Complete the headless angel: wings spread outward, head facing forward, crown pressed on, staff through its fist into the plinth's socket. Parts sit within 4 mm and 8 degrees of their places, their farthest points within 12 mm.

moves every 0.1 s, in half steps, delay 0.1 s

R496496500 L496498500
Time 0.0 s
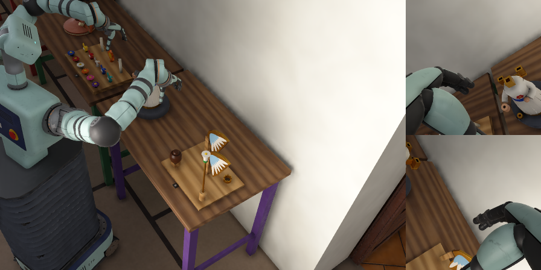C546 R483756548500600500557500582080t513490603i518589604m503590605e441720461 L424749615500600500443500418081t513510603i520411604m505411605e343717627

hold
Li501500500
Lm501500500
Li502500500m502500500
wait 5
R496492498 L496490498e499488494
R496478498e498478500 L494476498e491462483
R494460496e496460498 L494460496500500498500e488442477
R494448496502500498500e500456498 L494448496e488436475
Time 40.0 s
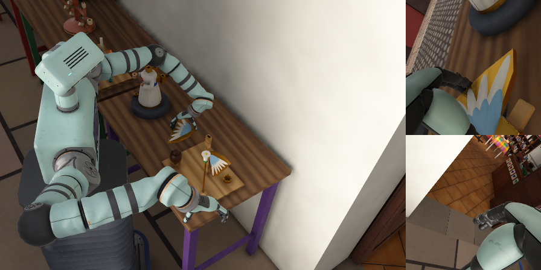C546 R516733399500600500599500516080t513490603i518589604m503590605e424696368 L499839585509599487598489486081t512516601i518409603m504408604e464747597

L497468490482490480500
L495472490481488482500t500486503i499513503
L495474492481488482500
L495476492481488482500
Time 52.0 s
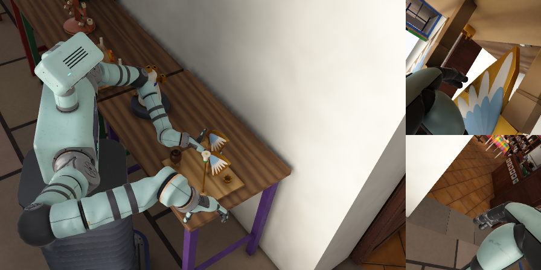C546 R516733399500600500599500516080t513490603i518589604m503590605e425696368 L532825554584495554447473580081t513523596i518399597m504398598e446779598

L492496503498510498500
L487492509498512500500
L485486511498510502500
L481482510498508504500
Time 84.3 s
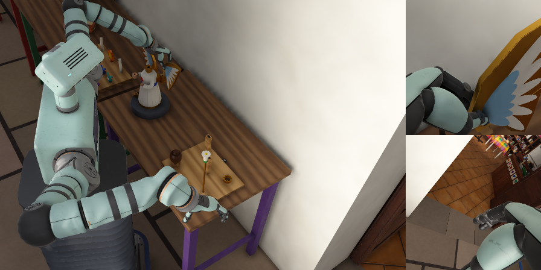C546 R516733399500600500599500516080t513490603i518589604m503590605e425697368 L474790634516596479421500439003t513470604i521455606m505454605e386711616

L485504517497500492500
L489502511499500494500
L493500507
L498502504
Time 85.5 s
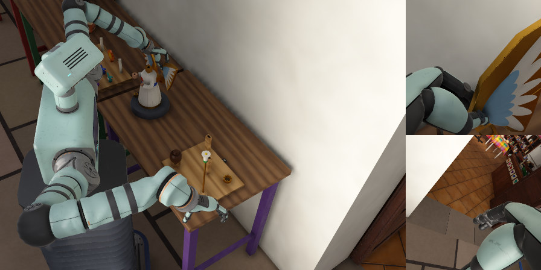C546 R516733399500600500599500516080t513490603i518589604m503590605e425697368 L471794637521595477421503439003t513470604i521455606m505454605e386711616

hold
L498506502496502498500
L498512504
L496516506496504500500
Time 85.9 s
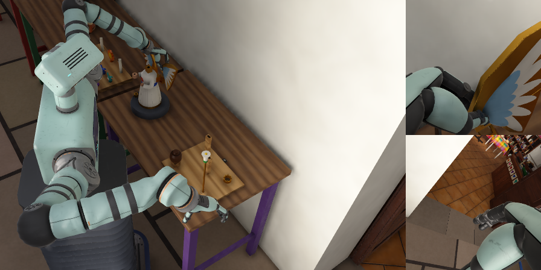C546 R516733399500600500599500516080t513490603i518589604m503590605e425697368 L471794637522594475420503439003t513470604i521455606m505454605e386712616

L495518508498506500500
L495520508
L496524506500502502500t507456468i491530482m498521486
L496526506
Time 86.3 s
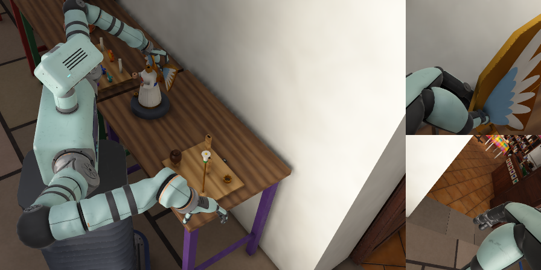C546 R516733398500600500599500516080t513490603i518589604m503590605e425697368 L471796638522594474419503442003t515470604i521454606m505454605e386714617

L496524504
L496524504500502502500
L496524504
L498524502500502500500
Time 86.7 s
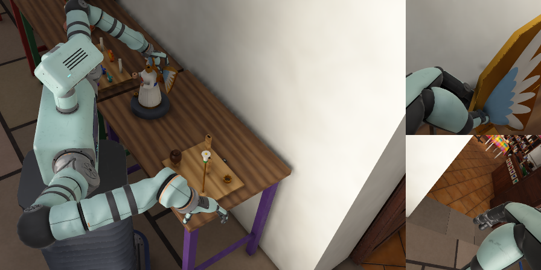C546 R516733398500600500599500516080t513490603i518589604m503590605e425697368 L471800638521594474418503443003t515470604i521454607m506454604e388715618

L498526502i491528484
hold
hold
L498512502498500504500
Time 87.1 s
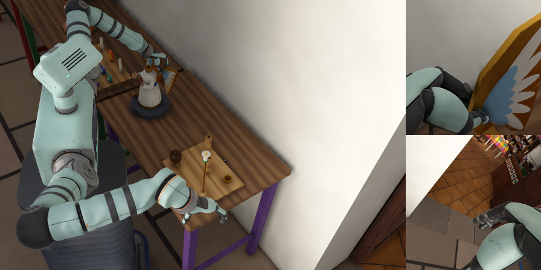C546 R515733398500600500599500516080t513490603i518589604m503590605e425697368 L471800638522594474418504443003t515470604i521454607m506454604e389716618

L498502500498498504500
L500502500
hold
L498502498
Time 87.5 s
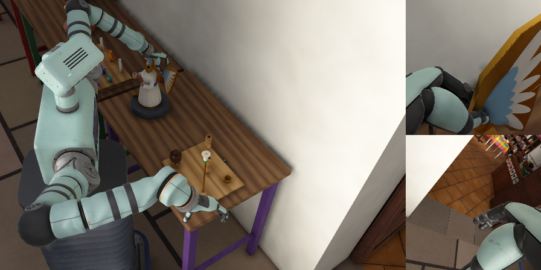C546 R516733399500600500599500516080t513490603i518589604m503590605e425697368 L471800638521594474418502442003t515470604i521454607m506454604e388715618

hold
hold
L498502500t504463478i493522489m498516490
L498500500t501486495i498508497m499506497
Lt500501500i500499500m500499500
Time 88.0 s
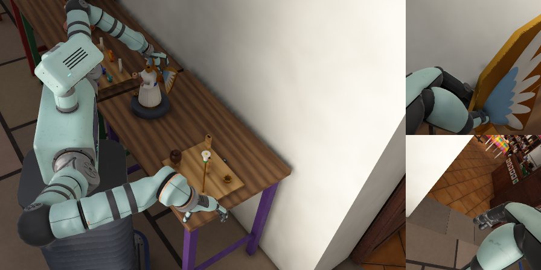C546 R516733399500600500599500516080t513490603i518589604m503590605e425697368 L471800638521594474418502442003t515470604i521454607m506454604e388715618

L496496502t500501500i500499500m500499500
L494480505t500501500i499498500m500498500
L497460508502500500500t500501499i499498499
L522440506506506499500t500504499i499494499m500495500
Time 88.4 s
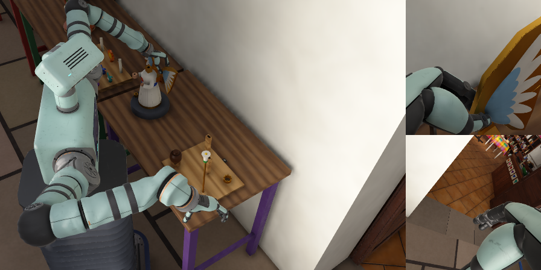C546 R516733399500600500599500516080t513490603i518589604m503590605e425697368 L471798638521594473418502442009t515473605i522452607m506452605e387714617

L548428498510512499500t499509499i499489499m500489500
L554424472514520499500t499513499i499485499m500484500
L549432442516528499500t499516500i500484500m500482501
L537454417516534501500t499516501i500483500m500482501
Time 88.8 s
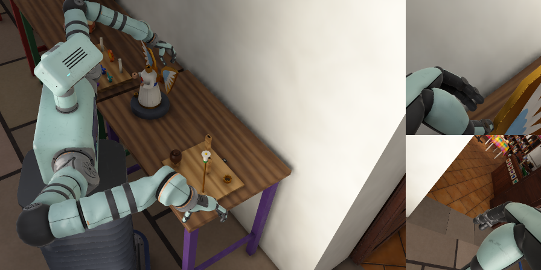C546 R516733399500600500599500516080t513490603i518589604m503590605e425697368 L478784637519596479413506450027t514482604i520442606m506442605e387712616

L526476402514536503500t500515500i500483500m500483500
L521488397508536505500t500509500m500490499
L521496397501536506500t500505500
L526510400499536508500i500499500m500499500
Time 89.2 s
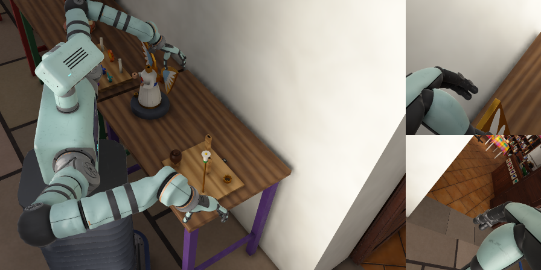C546 R516733399500600500599500516080t513490603i518589604m503590605e425697368 L485778617512598485403508475065t513499604i520422606m506421605e388712617

L532524402497536508500
L532538406499534508500
L530550410505532508500e579524515
L526556410509530507500
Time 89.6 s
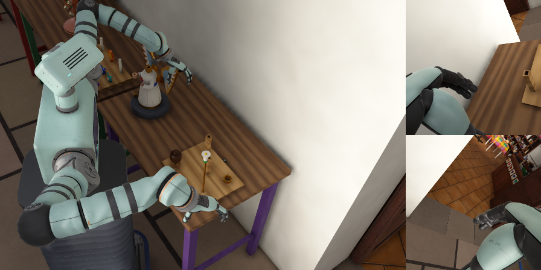C546 R516733399500600500599500516080t513490603i518589604m503590605e425697368 L491783596501599483400502502068t513501605i520421606m506420605e400716620

L524556410512530503500
L518558409512530501500
L514556409512530501500
L510554408510528499500
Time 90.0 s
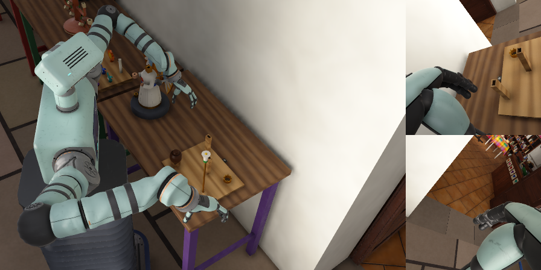C546 R516733399500600500599500516080t513490603i518589604m503590605e425697368 L497797576494600492403497525068t513501605i520421606m506420605e419723622

L506556408506528497500
L497562413504526496500
L489568421504524496500
L480570432502520494500
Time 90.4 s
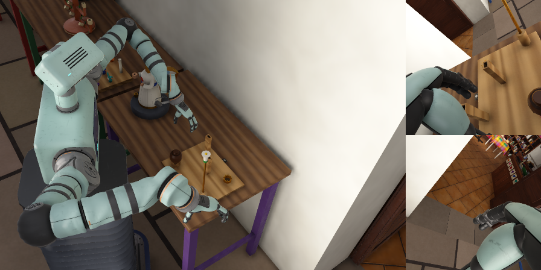C546 R516733399500600500599500516080t513490603i518589604m503590605e425697368 L498810556495600500411495545068t513501605i520421606m506420605e436735618

L471566443499514494500
L469550459497510494500
L474534474497506494500
L485516487
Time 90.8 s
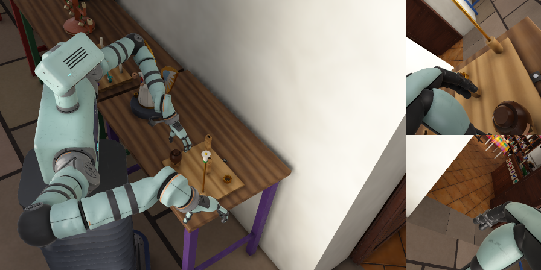C546 R516733399500600500599500516080t513490603i518589604m503590605e425697368 L493825543499600501417499555068t513501605i520421606m506420605e441750615

L494502498500502500500
hold
hold
hold
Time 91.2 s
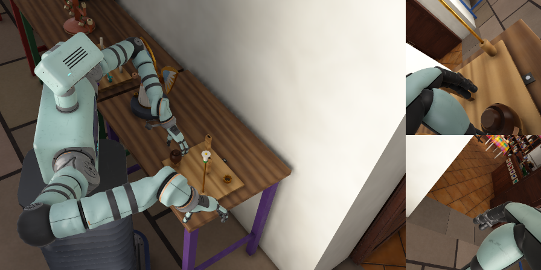C546 R516733399500600500599500516080t513490603i518589604m503590605e425697368 L492827542500600500418500557068t513501605i520421606m506420605e441753614

hold
L496498502
L496498504
hold
